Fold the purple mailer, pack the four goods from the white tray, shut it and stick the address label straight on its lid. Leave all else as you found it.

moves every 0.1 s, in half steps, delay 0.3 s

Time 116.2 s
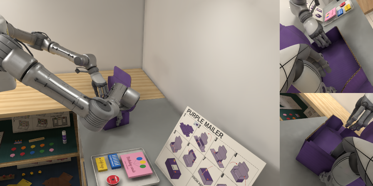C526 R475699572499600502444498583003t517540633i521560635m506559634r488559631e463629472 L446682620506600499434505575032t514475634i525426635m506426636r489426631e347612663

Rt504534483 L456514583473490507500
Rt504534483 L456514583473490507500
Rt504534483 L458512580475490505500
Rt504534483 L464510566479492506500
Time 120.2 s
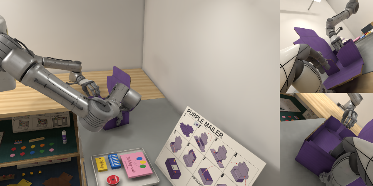C526 R476699573497600504443495582003t517540633i524559635m505559634r489559631e462630472 L432697645548574453447567552049t513481634i525416635m506416636r489416631e328637651

hold
hold
Rt505529487i497480490m500491496r500496499
R498502498t502513496i499491497m500496499r500498499
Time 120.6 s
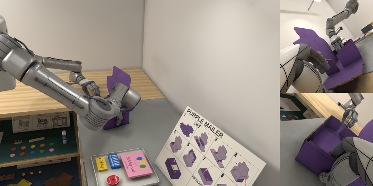C526 R476699573497600504443495582003t517540633i524559635m506559634r489559631e463629473 L432697645548574453447567552049t513482634i525416635m506416636r489416631e329637651

R498496498496502498500t500499500i500501500m500501500r500501500 Lt500502501
R500488498494506497500
R500476498496506498500i500501500r500501500
R500462498498506498500t500500499i500501500m500501500r500501500 Lt499503500
R500446498502504500500t500499500i500502500m500502500r500502500 Lt499504500
R498432500507504505500t499495500i500507500m500507500r500507500
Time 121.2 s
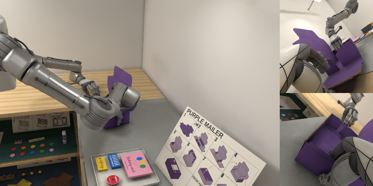C526 R476698573498600502446498584007t516537634i524560636m506561635r489560631e463628473 L432697645548574453447567552048t513481634i525416635m506416636r489416631e328637651

R496424502509504507500t498491500i500511500m500510500r500510500
R491426509511504507500t498489501i500512500m500512501r500513500
R479444528511502507500t498489501i500512500m501512501r500511500 Lt499504500
R464470548511502507500t498490500i500511500m501512500r500512500
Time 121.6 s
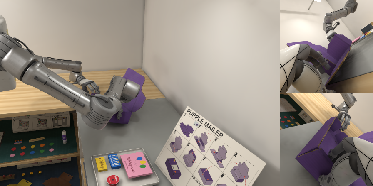C526 R476686573497600505448495585015t516534633i524565636m506565635r489565631e465625469 L432697645548574453447567552049t513481634i525416635m506416636r489416631e328637651

R456490561511500507500t498490500i501511500m500511500r500512500
R454500563509500505500t498489500i501511500m500511500r500512500
R452506563509500505500t498489500i500511500m500511500r500511500
R452506563511500505500t498489500i500511500m500511500r500511500
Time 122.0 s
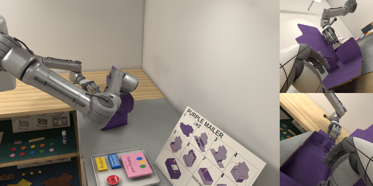C526 R471677580493599512450486586043t514521634i524580636m507581635r489580631e466624469 L432697645548574453447567552049t513482634i525416635m506416636r489416631e328637651

R452506563511500505500t498489500i500511500m500511500r500511500
R452506563509500505500t498489500i500511500m500511500r500511500 Lt499505500
R452506561509500505500t498489500i500511500m500511500r500511500
R454506561509500505500t498489499i500511500m500511500r500510500e482516550
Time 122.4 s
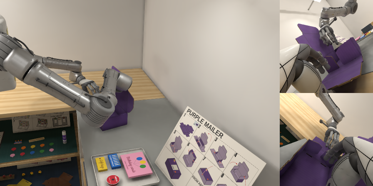C526 R461678594488597519451478584071t511507634i525594636m506594635r489595631e463629478 L432697645548574453447567552049t513482634i525416635m506416636r489416631e328637651

R457508557509500505500i500509499m500509500r500509500e480516548
R462510552510500503500e479516544
R469518539508502503500
R479526524t500499500m500501500
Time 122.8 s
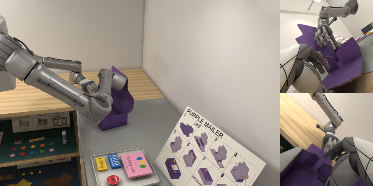C526 R451680608484596525452471583101t509492634i525610635m506609636r489609632e459633489 L432697645548574453447567552049t513482634i525416635m506416636r489416631e328637651

R489532511504500500500
R494536503
R496538500 Lt499505500
R498538498
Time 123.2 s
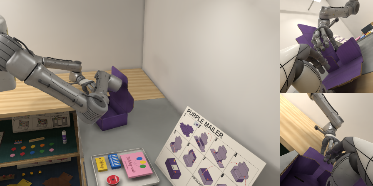C526 R446683615483594528453467582103t509490633i525613635m507612635r489613632e455637496 L432697645548574453447567552049t513482634i525416635m506416636r489416631e328637651

R498534496
R501532494
R501528494
R501524494 Lt499505500
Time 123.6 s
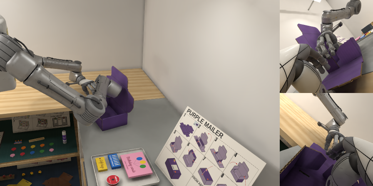C526 R445692616482594529452466581103t509490633i525613635m507612636r489613632e452639498 L432697645548574453447567552049t513482634i525416635m506416636r489416631e328637651

R500514496
R501512494 L500500498t499505501
hold
hold
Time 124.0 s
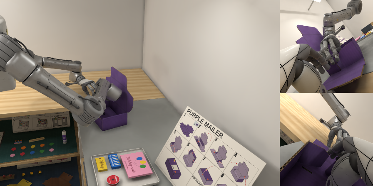C526 R445697616483594529452466581103t509490633i525613635m507613636r489613632e450641498 L432697645548574453447567552050t513483634i525416635m506416636r489416631e328637651

R499510494502496502500
R497510494503492504500t500498499
hold
Lt499505500
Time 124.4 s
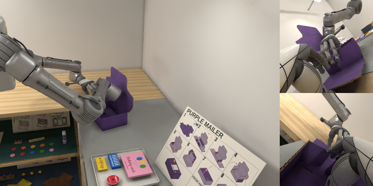C526 R445697616484595528452467582103t509491633i525613635m507613636r489613632e450641499 L432697645548574453447567552050t513482634i525416635m506416636r489416631e328637651

hold
Rt500497499
Ri500502499m500492500r500494500
Ri501497501m500483501r500484502
Ri502483504m501483500r499483502
Ri506483504m502489502r498483501
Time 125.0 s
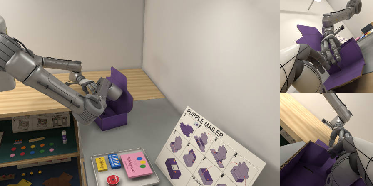C526 R445697616482594528450467580103t509491633i525613635m507613636r489613632e450640500 L432697645548574453447567552050t513482634i525416635m506416636r489416631e328637651

Ri505482503m500484498r498483500
Ri503482501m499484497r499484499
Ri502482500m499484497r500484498
Ri499483499m499485495r501484497 Lt499504500
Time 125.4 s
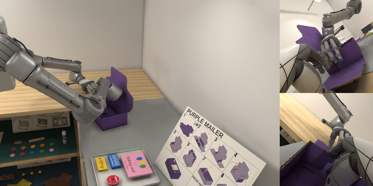C526 R445697616482594528450467580091t509491633i526601638m507596636r488597633e450640500 L432697645548574453447567552050t513482634i525416635m506416636r489416631e328637651

Ri496483498m499485495r501485496
Ri493484497m500487495r501485495
Ri493484496m500489498r501486494
Ri495484495m500490498r501486493
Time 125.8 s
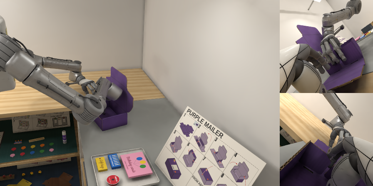C526 R445697615483595527450468580069t509490632i531576639m507575633r487574631e450640500 L432697645548574453447567552050t513482634i525416635m506416636r489416631e329637651

Ri497486494m499490497r501487492
Ri499491496m499490496r500487492
Ri501501499m499490496r500488491
Ri503507501r500490493
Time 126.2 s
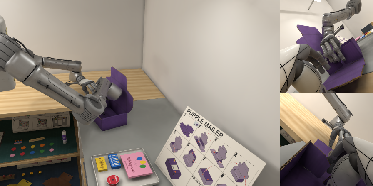C526 R445697615483595527450468580052t509490632i523556635m506559628r488556625e450640500 L432697645548574453447567552050t513482634i525416635m506416636r489416631e329637651

Ri503507501r500492496
Ri501500499r501500503
Ri498495496r499508508
Ri497492495r498512509
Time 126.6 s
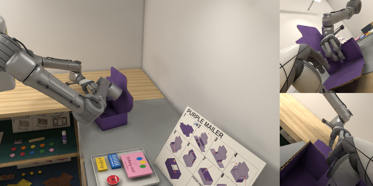C526 R445697615483595527450468580044t509490632i523552632m505549624r489539614e450640500 L432697645548574453447567552050t513482634i525416635m506416636r489416631e329637651

Ri498490494r499512508
Ri498489493r499511505 Lt499503500
Ri498490493r501507501
Ri499495495r501500497
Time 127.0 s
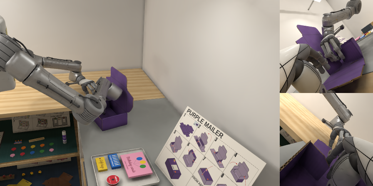C526 R445697615483595527450468580042t509490632i523550629m505546623r488544620e450640500 L432697645548574453447567552050t513482634i525416635m506416636r489416631e329637651

Ri500500498r501494496
Ri501507502r500493496
Ri501509504
Ri501512507r500496498
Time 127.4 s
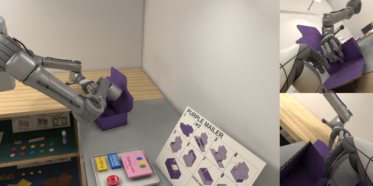C526 R445697615483595527450468580037t509490632i521539622m505546623r488553624e450640500 L432697645548574453447567552050t513482634i525416635m506416636r489416631e329637651

Ri501503503r501494498
Ri500498500r501493497
Ri500494497r501493497
Ri498491496
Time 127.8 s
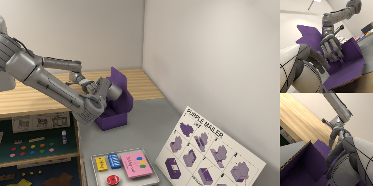C526 R445697615483595527450468580041t509490632i522549626m505545623r488547620e450640500 L432697645548574453447567552050t513482634i525416635m506416636r489416631e329637651

Ri498490495r500501500
Ri498491495r500506502
Ri499496498r500509503 Lt499503501
Ri501503502r500509503
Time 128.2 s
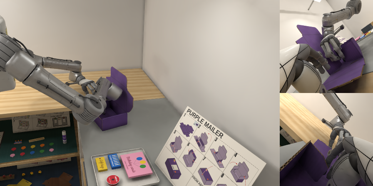C526 R445697615483595527450468580039t509490632i523545625m505546623r489540617e450640500 L432697645548574453447567552050t513482634i525416635m506416636r489416631e329637651

Ri501510505r500505502
Rr500501501
Ri501509503r500499501
R501510494505500505500i500501500r500498501 L501492492
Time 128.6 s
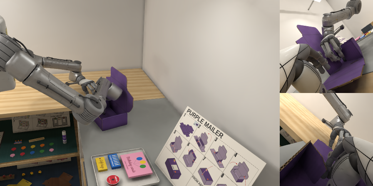C526 R445697615483595527450468580037t509490632i521539622m505548624r489546619e450640500 L432697645548574453447567552050t513482634i525416635m506416636r489416631e329637651

R501508492509500505500i500498499r500498501 L497480488500502500500
R503506490513498508500i500495498 L498462484
R503506490517498510500i499493497 L504448482t500499499
R503506490517500512500i498492497r500500498 L509438477
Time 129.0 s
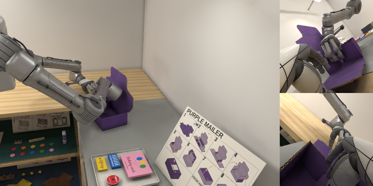C526 R445697615483595528450467580042t509490632i522549627m505547624r489545620e450640499 L432696645548574453447567552051t513484635i525416635m506416636r489416631e328637651

R503506490515500512500i498493497r500502498 L514434471t501497499e485474520
R501508490513500510500 L518434464e492474519
R499508492513500508500 L523438458t501496500e498476516
R499510494511498507500 L528444453e505482513
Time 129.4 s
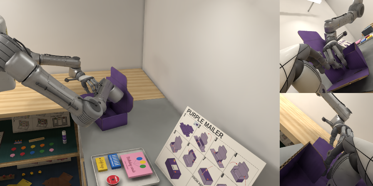C526 R445696615479592533451461578039t509490632i522544625m505546623r489544621e449642497 L432689642547575453447567553053t513486634i525416635m506416636r489416631e323634654

L530450447t501496500e511486509
L533460444t501496500e517492506
L533466440498500498500e522496503
L533476442497500496500e525506497
